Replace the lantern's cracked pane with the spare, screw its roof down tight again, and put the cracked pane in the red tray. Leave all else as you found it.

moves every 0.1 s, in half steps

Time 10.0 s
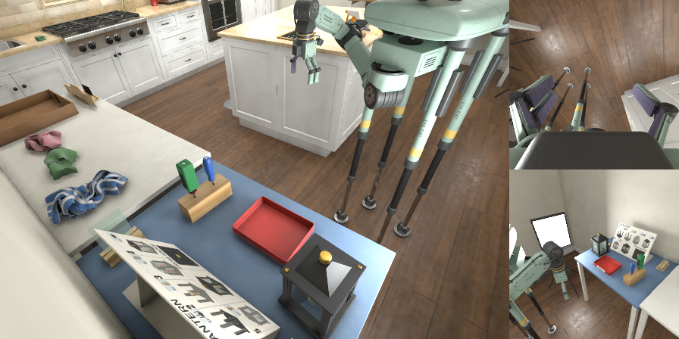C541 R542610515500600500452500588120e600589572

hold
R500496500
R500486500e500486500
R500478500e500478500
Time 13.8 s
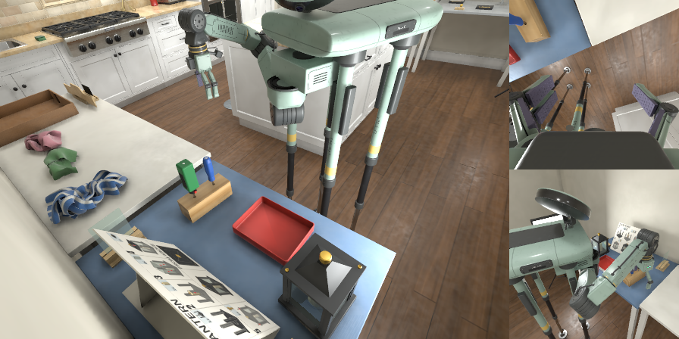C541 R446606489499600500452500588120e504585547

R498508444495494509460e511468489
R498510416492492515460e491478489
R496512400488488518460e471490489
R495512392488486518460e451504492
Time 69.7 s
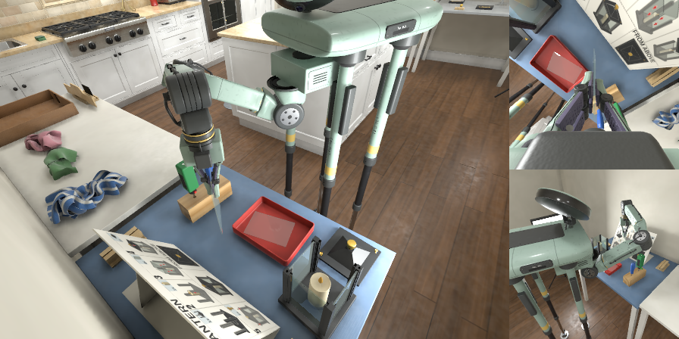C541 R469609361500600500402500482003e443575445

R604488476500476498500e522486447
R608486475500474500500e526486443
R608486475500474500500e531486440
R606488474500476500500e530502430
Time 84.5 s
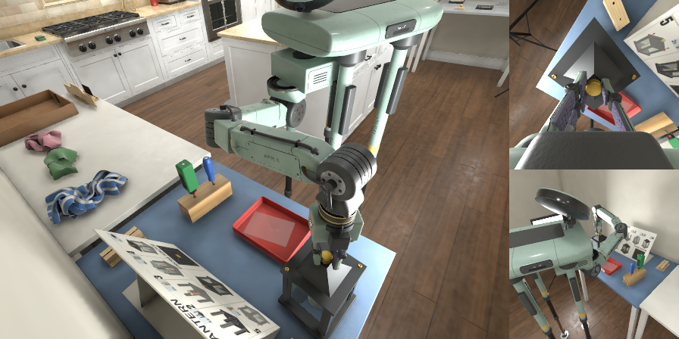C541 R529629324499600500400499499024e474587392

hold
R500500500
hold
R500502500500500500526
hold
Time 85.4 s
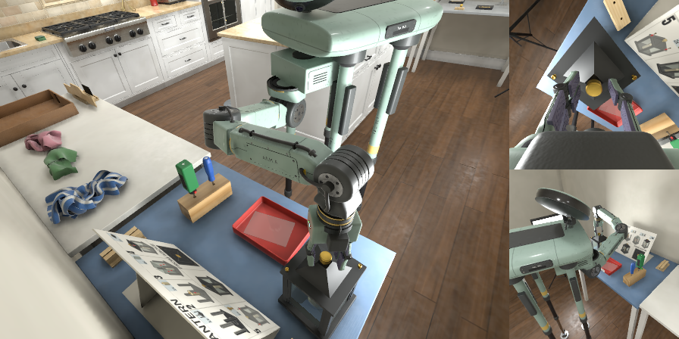C541 R529630324500600500400500499050e473588392

hold
hold
R500476500
R500452502500500500516
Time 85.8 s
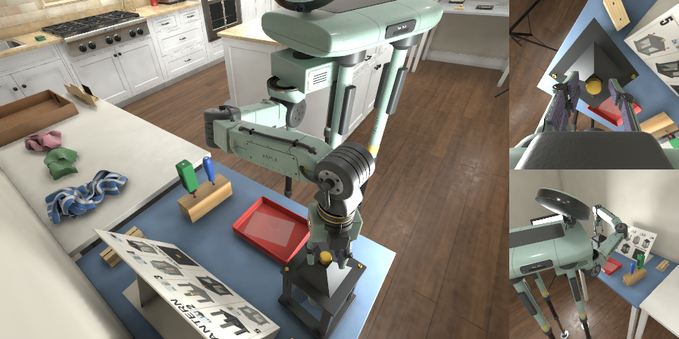C541 R529626324500600500400500499050e473587392

R497446506500502500500
R489456513498504500500
R475470525496508500500e473478529
R460480541494510501500e453480546
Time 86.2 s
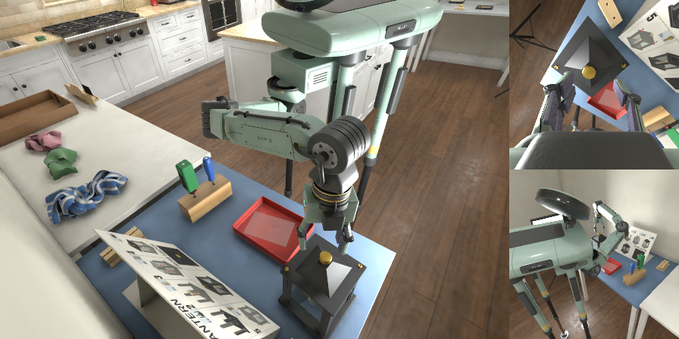C541 R525618328500600498400500503066e472583395

R446486557492514501500e433486564
R436490570490516501500e424490577
R430492575490518501500e423492585
R428494577490518501500e428496591
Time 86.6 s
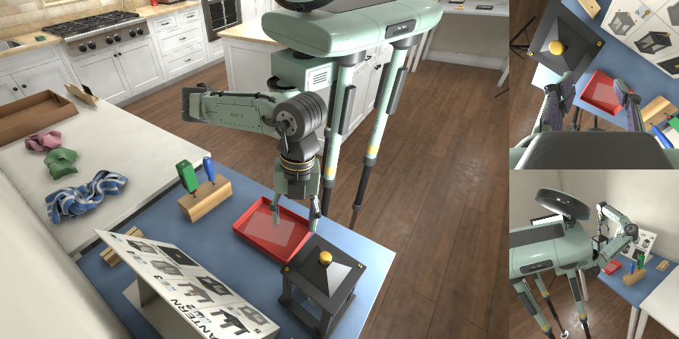C541 R513616340498600491401499513066e457580411

R428496577490520501500e435500596
R430500577490520503500e443504597
R428500577490518503500e449508599
R428500577490518503500e453512602
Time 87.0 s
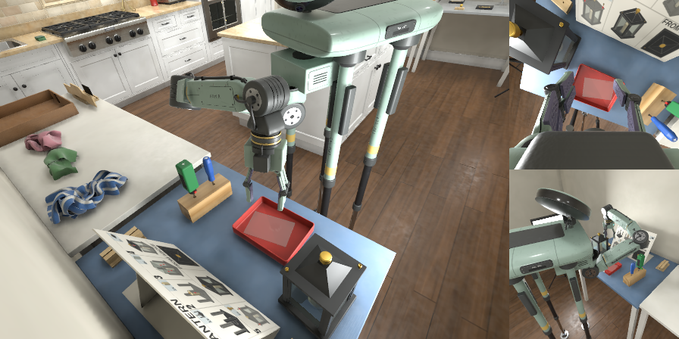C541 R496616358494598481404500528066e444581432

R428502577492518503500e462514603
R427504579492520503500
R427504579491520505500
R427504579491520505500
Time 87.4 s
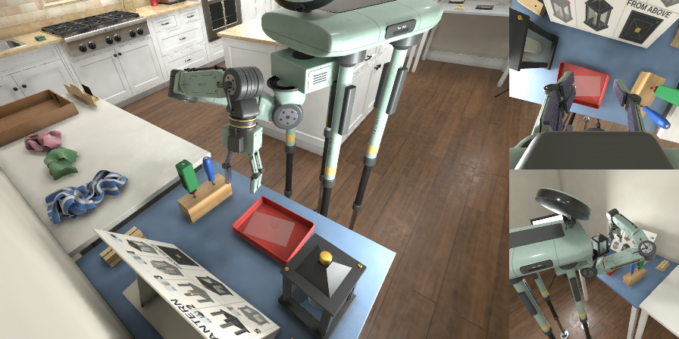C541 R481616375488596475409500541066e436585455

R428504577493518505500
R428506575493518507500e497526611
R428508577493520507500e517502629
R428506577493520507500e523508630
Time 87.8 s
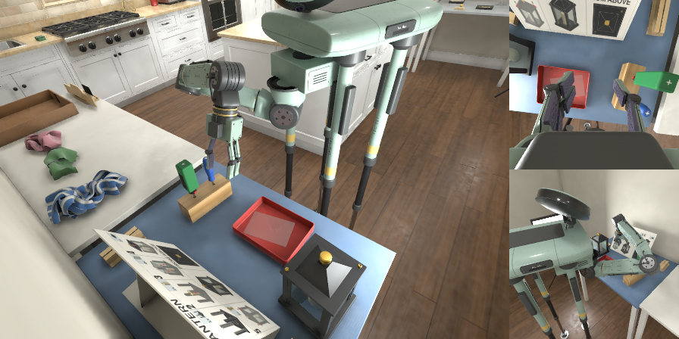C541 R466618391480594471416499554066e435590480

R427506579491520507500e526530618
R428506575491518507500e524548602
R430508575493518507500e529550595
R432506574493518505500e544536600
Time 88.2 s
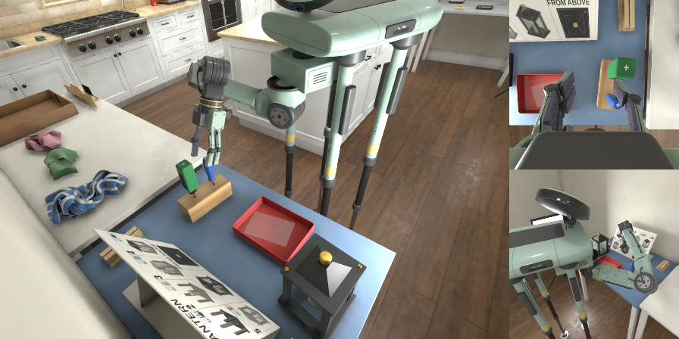C541 R451619407472590468424500565066e441599503

R441506565493516505500e553518596
R454504552495512505500e544514569
R475502527498508504500e520510530
R491500507e505500509
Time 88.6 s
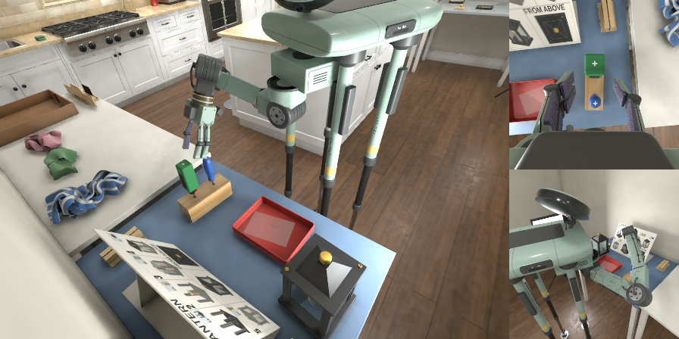C541 R442620416467588467429500570066e449603518

R498500500
R500500500500500500500
hold
hold
hold
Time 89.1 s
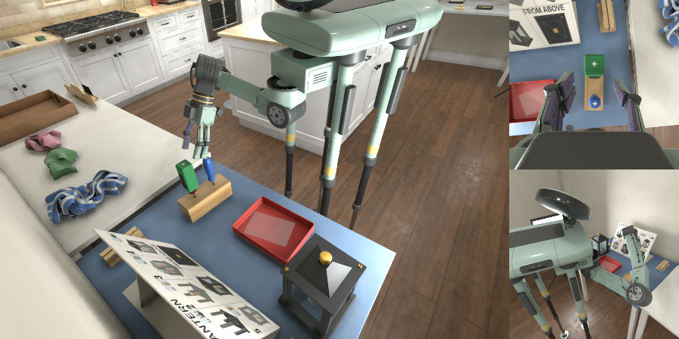C541 R442620416467588467429500570066e450603518

R491522493
R482544484
R475564475
R472572471
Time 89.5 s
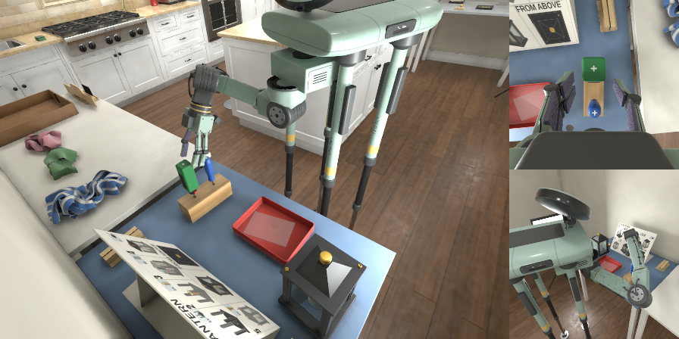C541 R439628413467588467429500570066e448607517

R475570473e489532489
R477562476e493524493
R482546484e495520493
R488532487
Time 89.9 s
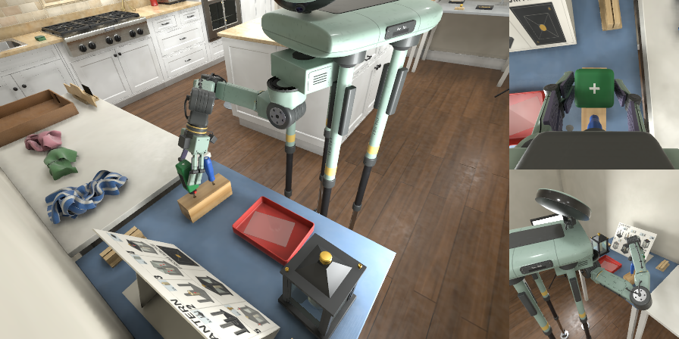C541 R434641408467589467429500570066e446613515

R495514493
R498506498
hold
R500500500500500500460
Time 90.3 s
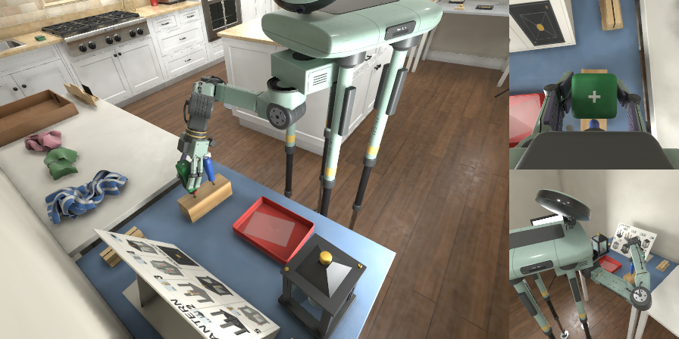C541 R433643408467588467429500570066e446614514

R500500500500500500460
R500500500500500500460
R500500500500500500460
R500500500500500500460
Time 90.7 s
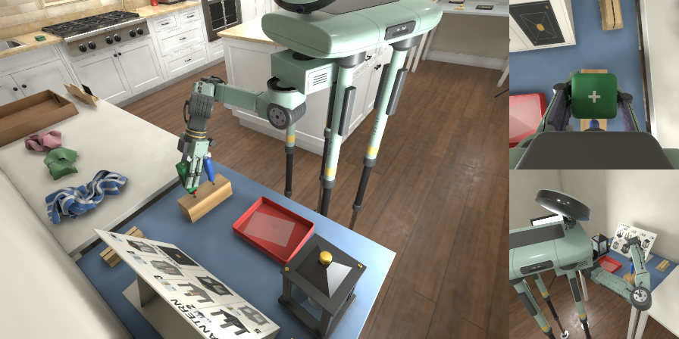C541 R433643407467588467429500570044e445614514

R500500500500500500460
R500500500500500500490
R500500500500500500490
R500500500500500500490
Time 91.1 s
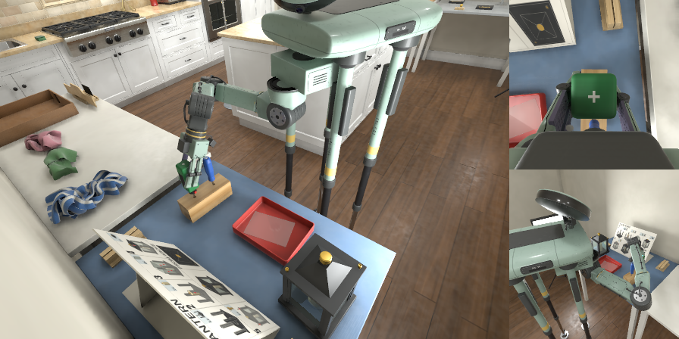C541 R433643407467588467429500570042e445615514

hold
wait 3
R500476500
R500450500
R500430500
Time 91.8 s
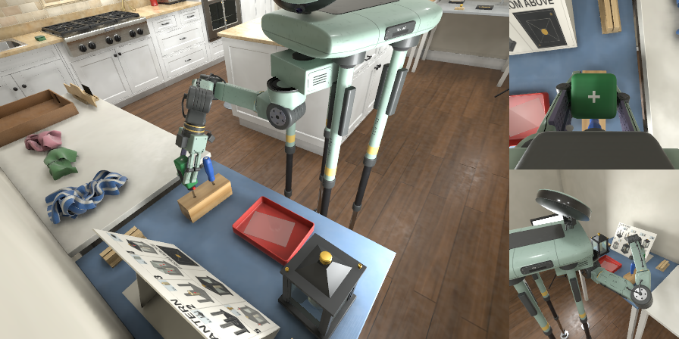C541 R433637407467588467429500570042e445612513

R500420500e497452488
R500424500e499452490
R500442500
R500468500
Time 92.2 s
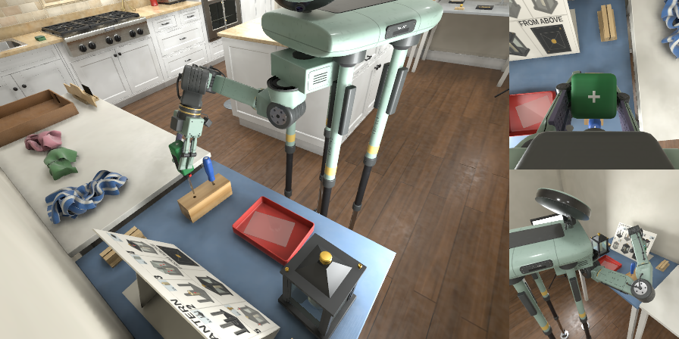C541 R433623407467588467429500570042e445603511

R498486500
R500496500
hold
hold
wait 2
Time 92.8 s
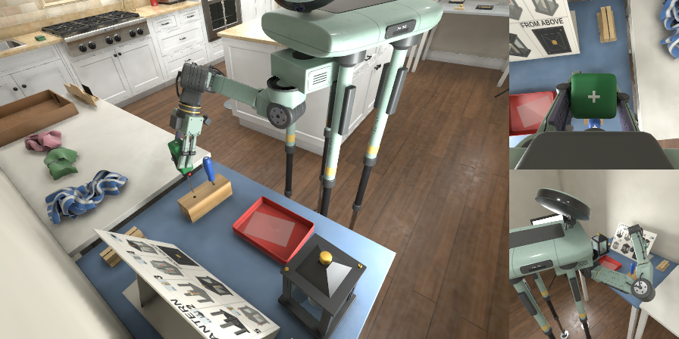C541 R433622407467588467429500570042e445603511

R527496489
R556496475
R580494464
R592494457e484448450
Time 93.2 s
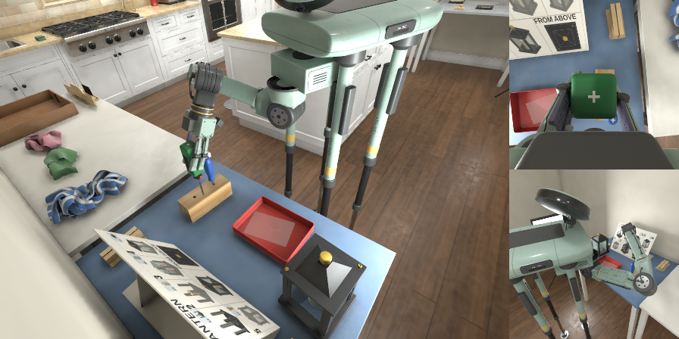C541 R446622402467588467429500571042e442598506

R597494454
R599494454
R600494456
R599494454
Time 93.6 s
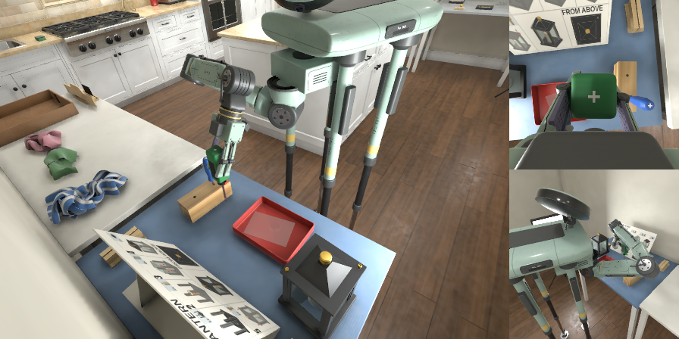C541 R467621392467588467429500571042e440585490

R601494454e496448394
R601494454e496460382
R601494454e501472369
R597494452e510478364
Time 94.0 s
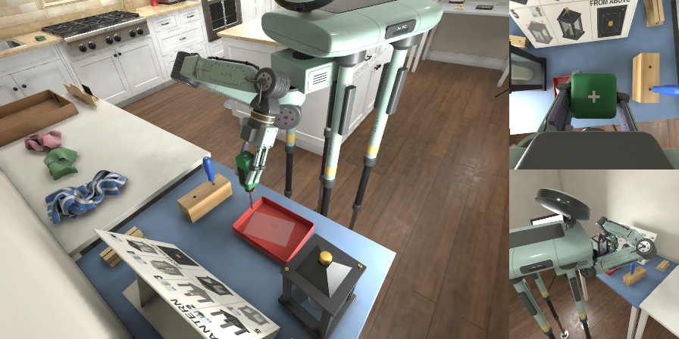C541 R485620384467588467429500570042e440576465

R595496451e518488357
R592496447e532486363
R594496443e543492364
R592494441e556486379
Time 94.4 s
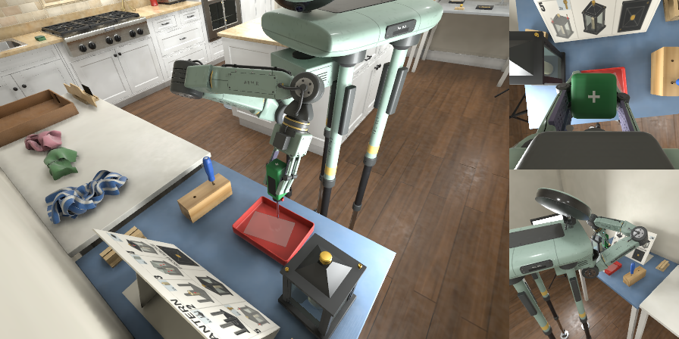C541 R508619371467589467429500571042e446573436

R589496437498500500500e561496382
R587498434e565506388
R584498430498498500500
R582498426
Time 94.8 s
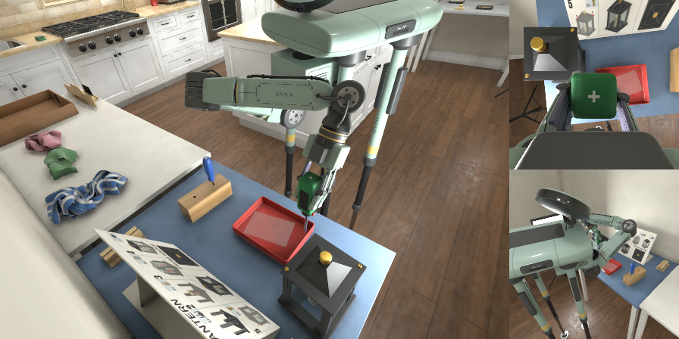C541 R526619357466588467429499571042e461572412

R580496426
R580498426e576512427
R580498424e578528423
R580498424
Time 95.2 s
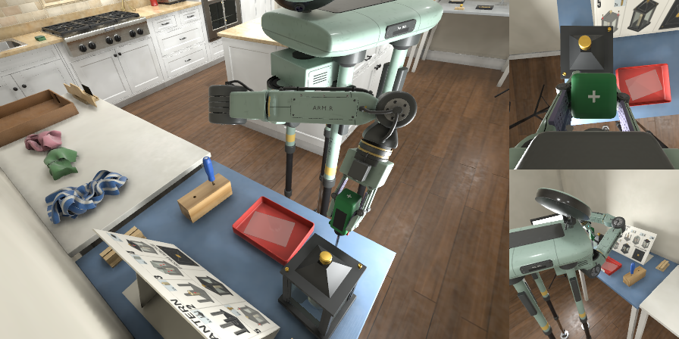C541 R544619341466588467429499571042e478574396

R576500425
R571502421
R555504421
R539508421e560514475
